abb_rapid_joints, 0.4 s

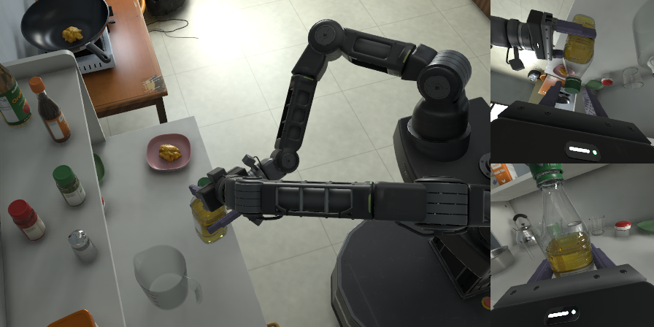R joints 49 72 44 105 -31 -42 128, 716 -139 855, 94 28 -18, 28 -96 0, 72. L joints -12 59 14 54 9 47 -63, 699 -142 1002, 23 -67 -70, 95 32 1, 50. Torso joints 547. Camera 801 536 2048, -16 -55 -82, -95 31 -1
T_ROB_R: MoveAbsJ [48.9,72.3,43.9,104.7,-30.6,-41.9,128.4], vmax, fine, tool0;
T_ROB_R: g_MoveTo 72.5;
T_ROB_L: MoveAbsJ [-11.5,59.4,13.6,54.2,8.8,46.9,-62.5], vmax, fine, tool0;
T_ROB_L: g_MoveTo 50.5;
Set_torso [547.1];

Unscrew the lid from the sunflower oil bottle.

T_ROB_R: MoveAbsJ [48.7,72.5,43.8,104.4,-30.7,-42.0,128.3], vmax, fine, tool0;
T_ROB_R: g_MoveTo 67.0;
T_ROB_L: MoveAbsJ [-10.3,63.4,15.5,46.9,8.9,54.0,-67.1], vmax, fine, tool0;
T_ROB_L: g_MoveTo 12.0;
